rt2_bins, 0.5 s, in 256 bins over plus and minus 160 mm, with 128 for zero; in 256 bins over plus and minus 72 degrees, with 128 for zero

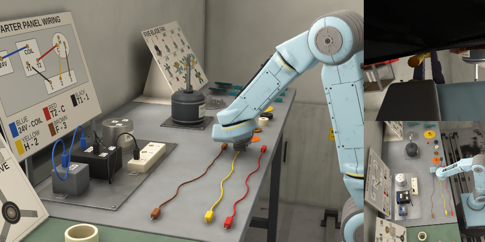R 387 -271 18, 4 -82 -57, 100 5 0, 12. Base. Camera 160 1040 481, 28 -91 -29, -95 -30 0

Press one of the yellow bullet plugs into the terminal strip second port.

0 140 138 165 133 111 124 255 128 128 128
